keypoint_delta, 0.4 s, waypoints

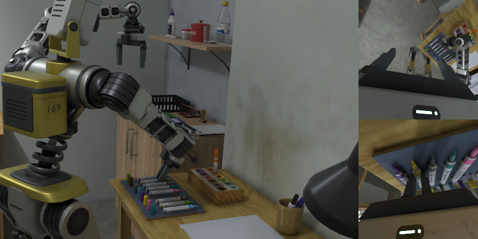R -43 624 1607, -46 87 -19, 38 0 -93, 14. L -184 200 1764, 0 100 0, 81 0 -58, 110. Base. Camera 1400, 1 23 97, 100 -6 0

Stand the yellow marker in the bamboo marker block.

R510459497529512498518512524
